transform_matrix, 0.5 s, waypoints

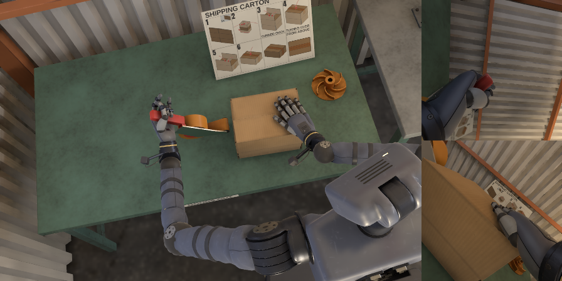R 528 3 132, 45 10 -89, 87 18 46, 28, tips 56 104 74, 27 142 99, 5 152 103, -17 144 98, -40 123 85. L 657 395 342, 49 -55 67, -86 -42 29, 0, tips 21 -70 100, 22 -75 127, 5 -32 80, -9 -27 77, -31 -88 110. Base. Camera -91 281 1674, 39 1 -92, -27 -95 -12
right matrix: -0.209 0.870 0.446 0.528 0.978 0.185 0.098 0.003 0.003 0.457 -0.889 0.132; gripper: 0.028; thumb: 0.056 0.104 0.074; index: 0.027 0.142 0.099; middle: 0.005 0.152 0.103; ring: -0.017 0.144 0.098; little: -0.040 0.123 0.085
left matrix: -0.123 -0.861 0.494 0.657 0.723 -0.419 -0.550 0.395 0.680 0.290 0.673 0.342; gripper: 0.000; thumb: 0.021 -0.070 0.100; index: 0.022 -0.075 0.127; middle: 0.005 -0.032 0.080; ring: -0.009 -0.027 0.077; little: -0.031 -0.088 0.110
base: 0.000 0.000 0.000

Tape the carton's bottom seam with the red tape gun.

right matrix: -0.215 0.891 0.400 0.526 0.977 0.194 0.092 0.002 0.004 0.410 -0.912 0.121; gripper: 0.026; thumb: 0.056 0.103 0.075; index: 0.027 0.140 0.099; middle: 0.006 0.149 0.106; ring: -0.017 0.141 0.101; little: -0.040 0.123 0.086
left matrix: -0.123 -0.858 0.499 0.650 0.734 -0.417 -0.536 0.367 0.668 0.301 0.680 0.349; thumb: 0.023 -0.086 0.084; index: 0.021 -0.061 0.126; middle: 0.006 -0.030 0.075; ring: -0.009 -0.025 0.073; little: -0.031 -0.089 0.110
